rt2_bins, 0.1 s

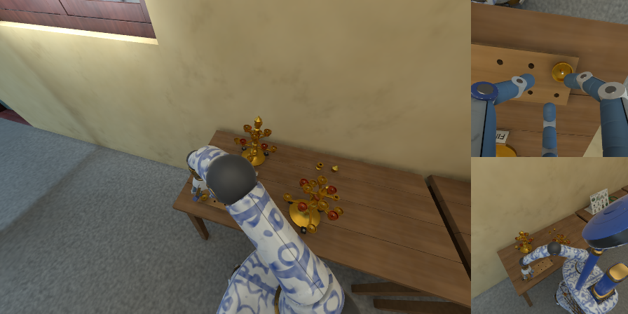R 286 480 91, 0 -1 -100, 25 97 -1, 43, tips 0 -30 146, 26 15 146, -26 15 147. Base. Camera 8 186 828, 57 28 -78, 44 -90 0

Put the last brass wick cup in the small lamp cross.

0 127 132 119 129 128 128 178 128 128 128 128 128 128 128 128 128 128 128 128
